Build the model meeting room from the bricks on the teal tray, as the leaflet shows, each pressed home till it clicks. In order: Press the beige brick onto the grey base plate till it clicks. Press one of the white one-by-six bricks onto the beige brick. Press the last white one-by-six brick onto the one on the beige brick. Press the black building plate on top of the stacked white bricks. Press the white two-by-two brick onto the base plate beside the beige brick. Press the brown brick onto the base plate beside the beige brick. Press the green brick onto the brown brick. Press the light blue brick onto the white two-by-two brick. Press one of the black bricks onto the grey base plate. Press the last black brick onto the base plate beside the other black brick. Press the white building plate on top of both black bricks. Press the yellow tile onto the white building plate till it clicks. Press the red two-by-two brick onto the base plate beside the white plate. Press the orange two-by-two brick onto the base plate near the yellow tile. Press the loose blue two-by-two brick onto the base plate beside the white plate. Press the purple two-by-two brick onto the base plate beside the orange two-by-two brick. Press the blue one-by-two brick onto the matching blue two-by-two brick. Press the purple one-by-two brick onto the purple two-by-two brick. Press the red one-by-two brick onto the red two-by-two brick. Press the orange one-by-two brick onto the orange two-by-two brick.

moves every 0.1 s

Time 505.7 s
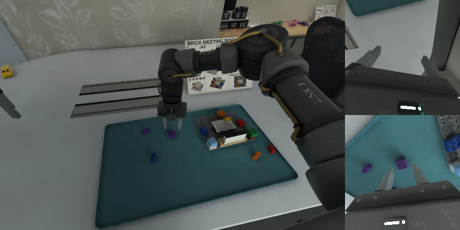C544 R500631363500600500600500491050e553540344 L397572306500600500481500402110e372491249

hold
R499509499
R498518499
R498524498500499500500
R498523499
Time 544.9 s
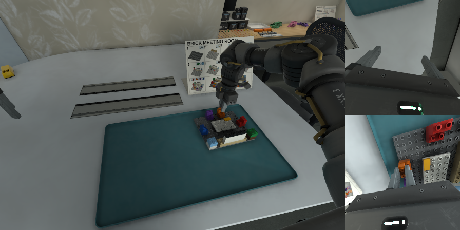C544 R562635397501600501526501403014e583545343 L397572306500600500481500402110e372491250

hold
hold
R500510500
R500506500
hold
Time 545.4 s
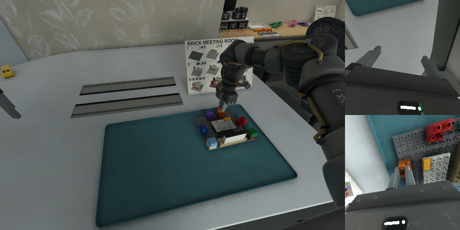C544 R562634397501600501526501403014e583545343 L397572306500600500481500402110e372491250

R500505500
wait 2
R500504500
R500502500
R501500500
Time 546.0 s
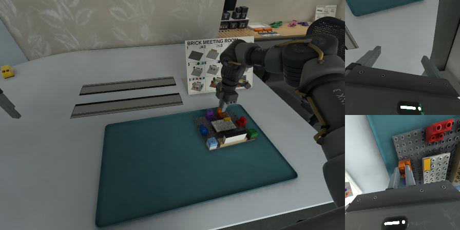C544 R562634396500600500526500403014e583545342 L397571306500600500481500402110e372491249

R501498500
hold
R500498500
hold
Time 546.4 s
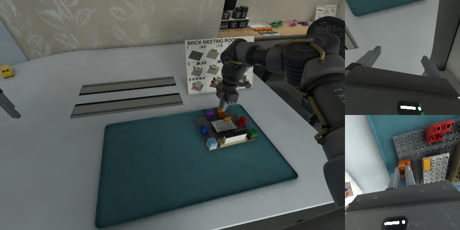C544 R562634396500600500526500403014e583544342 L397571306500600500481500402110e372490249

R500501500
R500502500
R500503500
R500502500
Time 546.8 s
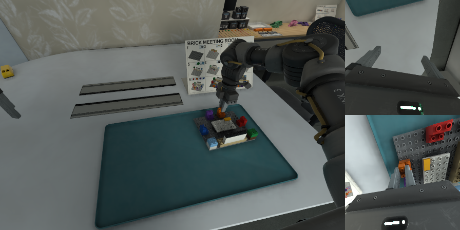C544 R562634396500600500526500403014e583545342 L397571306500600500481500402110e372490249

R500503500
R500504500
R500507500
R500509500
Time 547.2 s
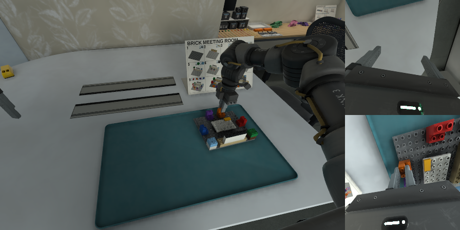C544 R562635397500600500526500404014e583546342 L397571306500600500481500402110e372491249

R500509500
R500510500
R500509500
R500506500
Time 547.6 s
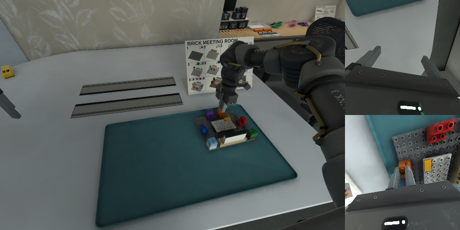C544 R562636397500600501526501403014e583546343 L397571306500600500481500402110e372491250

R500502500
hold
hold
hold
